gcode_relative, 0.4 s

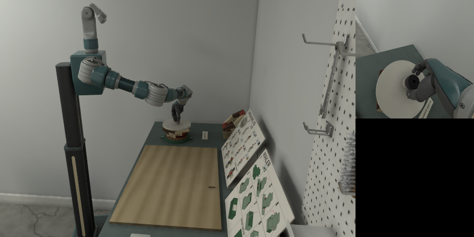R 524 124 1005, 0 1 -100, -24 97 1, 52, tips 15 13 124, 24 80 125, 6 80 125, -10 40 66, -22 39 59. Base. Camera 321 -1610 1648, 11 93 -35, 99 -12 0

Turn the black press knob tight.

G91 G1 X0.0 Y0.0 Z0.0 A0.0 B0.0 C0.0 S40.8
M100 (thumb) 0.0 1.2 0.1
M100 (index) 0.0 -9.6 0.1
M100 (middle) -0.2 -9.2 -0.5
